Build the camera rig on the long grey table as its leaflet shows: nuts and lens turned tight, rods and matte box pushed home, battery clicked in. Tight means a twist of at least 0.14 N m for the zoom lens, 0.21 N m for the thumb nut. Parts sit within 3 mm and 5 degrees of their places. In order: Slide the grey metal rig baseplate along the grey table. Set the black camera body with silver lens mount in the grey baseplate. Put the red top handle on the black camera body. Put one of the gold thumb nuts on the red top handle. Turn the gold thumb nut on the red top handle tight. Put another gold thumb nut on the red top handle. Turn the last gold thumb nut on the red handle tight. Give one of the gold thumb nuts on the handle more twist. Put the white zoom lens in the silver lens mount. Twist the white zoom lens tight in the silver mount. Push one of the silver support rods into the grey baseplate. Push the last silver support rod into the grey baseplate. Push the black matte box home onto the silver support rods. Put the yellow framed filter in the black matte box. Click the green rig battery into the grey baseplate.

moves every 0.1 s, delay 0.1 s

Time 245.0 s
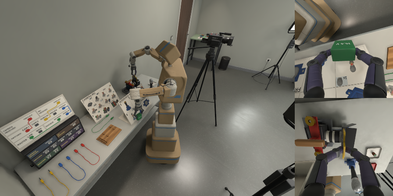C538 R460747680502600501562497578000t500493645i500507646e510656677 L483771513500600500429500430051t500533645i500465646e485666471

R502527498
R502524499
R501518498
R501512499
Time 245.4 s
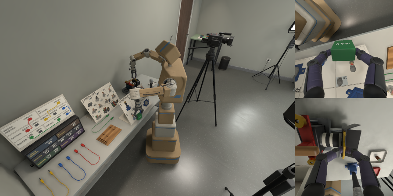C538 R460758680503600501562497578000t500493645i500507646e508663677 L483771513500600500429500430051t500533645i500465646e485666471

R501506498
R502502498t500523486i500464475
Rt500508496i500486494
R502499499t500499500i500501500
